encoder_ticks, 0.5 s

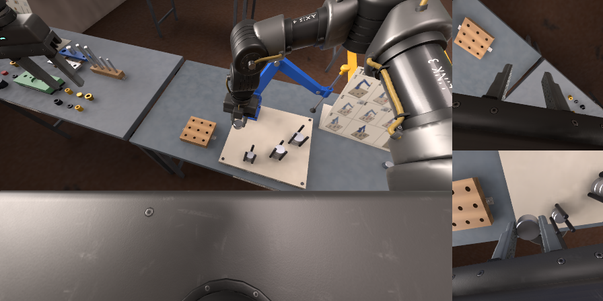R joints 101 6 -109 102 -70 6 21, 471 -48 168, 0 0 -100, -26 -96 0, 34. L joints 151 49 -133 118 -80 35 -24, 420 390 401, 0 0 -100, -15 99 0, 48. Torso joints 809. Base. Head 0 64. Camera 112 1 657, 43 0 -90, 0 -100 0
3192,2116,806,3214,1249,2120,2288,34,3761,2608,533,3389,1135,2446,1772,48,809,0,0,2048,2048,2779

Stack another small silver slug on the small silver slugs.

3129,2196,781,3435,1250,1976,2451,24,3761,2608,533,3389,1134,2446,1772,48,809,0,0,2048,2049,2778
